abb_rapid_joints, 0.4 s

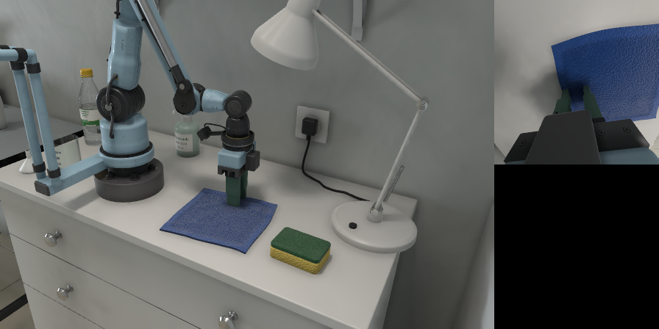R joints -15 12 154 0 90 7, 254 67 816, 0 0 -100, 14 -99 0, 27. Camera 656 -615 1279, -44 79 -43, 87 50 3
MoveAbsJ [-14.8,12.2,153.9,-0.1,90.0,6.9], vmax, fine, tool0;
g_MoveTo 26.9;

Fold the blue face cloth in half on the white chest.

MoveAbsJ [-14.3,12.2,153.8,-0.1,90.0,6.5], vmax, fine, tool0;
g_MoveTo 0.0;
